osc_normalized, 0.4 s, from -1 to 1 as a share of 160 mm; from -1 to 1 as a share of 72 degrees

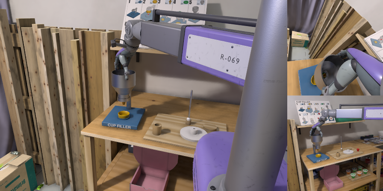R 642 514 1041, -1 0 -100, 81 59 -1, 93, tips 17 -10 121, 22 107 117, 4 108 121, -13 106 118, -28 99 99. Camera -269 268 1300, 92 15 -36, 17 -99 3

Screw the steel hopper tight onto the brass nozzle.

[0.023, 0.010, -0.003, 0.001, 0.001, -0.619, -0.89, -0.001, 0.009, 0.003, 0.001, -0.015, 0.008, 0.000, -0.024, 0.005, 0.004, 0.013, -0.001, 0.000, -0.006, 0.006]
